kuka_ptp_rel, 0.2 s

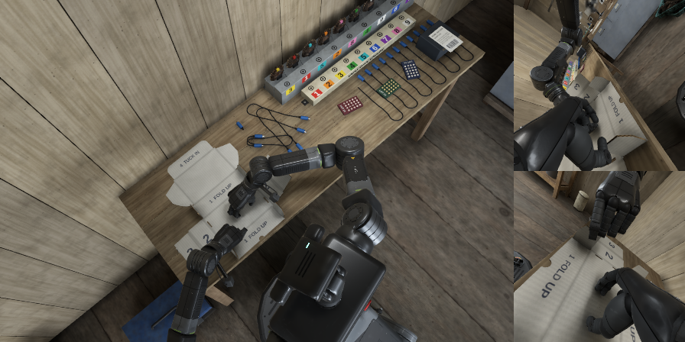R joints 46 49 -57 107 77 -59 -28, 420 -137 17, 1 0 -100, 30 95 1, 47, tips 15 15 124, 24 78 126, 6 76 125, -10 40 66, -21 39 59. L joints 52 33 -64 115 73 -59 -38, 367 -16 69, 22 -17 -96, 21 97 -12, 16, tips 17 -25 106, 17 -69 107, 6 -44 75, -10 -40 66, -22 -39 60. Torso joints 284. Base. Camera 6 135 1484, 29 -26 -92, -81 -59 -9

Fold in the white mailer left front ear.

R: GRIP(49.0)
R: SET_index({index_x 0.0, index_y -1.3, index_z 0.1})
L: PTP_REL {A1 -3.69, A2 4.02, A3 -0.86, A4 7.89, A5 -15.18, A6 3.21, A7 2.39}
L: GRIP(16.5)
